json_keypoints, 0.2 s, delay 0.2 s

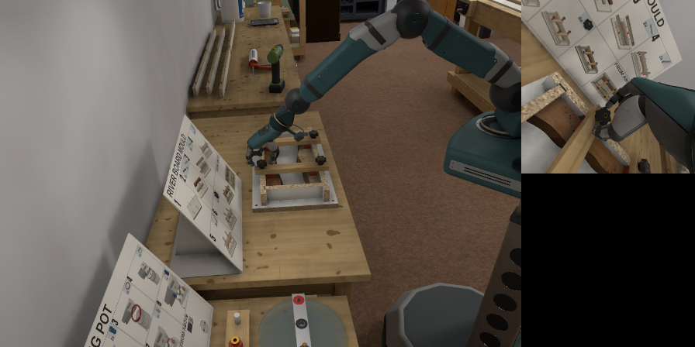R 613 398 63, 15 -12 -98, 65 76 0, 27, tips 15 17 124, 15 76 125, 6 44 74. Base. Camera -182 1160 732, 61 -58 -54, -72 -69 -7
{"arm": {"points": [594.7, 412.9, 180.7, 597.3, 380.3, 62.8, 628.0, 416.5, 63.0], "thumb": [15.4, 17.4, 124.2], "index": [14.7, 76.1, 125.1], "middle": [6.3, 43.7, 74.1]}, "base": [0.0, 0.0, 0.000]}

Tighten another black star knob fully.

{"arm": {"points": [594.7, 413.1, 180.6, 600.3, 383.9, 62.7, 625.2, 413.1, 62.9], "thumb": [15.5, 24.5, 124.2], "index": [15.4, 68.9, 125.1], "middle": [6.3, 43.8, 74.1]}}
